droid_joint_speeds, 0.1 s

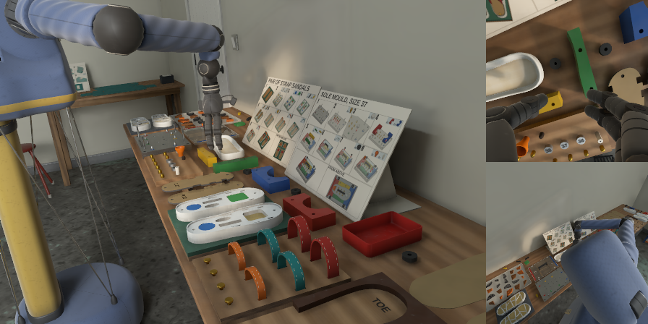R joints 56 76 -68 117 -84 -12 -110, 555 -528 76, 0 0 -100, -53 -85 1, 66, tips 0 -45 173, 15 43 174, -15 43 173. Torso joints 786. Base. Camera -34 -1858 474, 43 84 -32, 87 -48 -9

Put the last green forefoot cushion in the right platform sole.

[0.40, -0.21, -0.41, -0.02, 0.00, 0.01, 0.38, 0.57, 0.000, 0.000, 0.000, 0.000, 0.000, 0.000, 0.000, 0.000, 0.000, 0.000, 0.000, 0.000, 0.00]
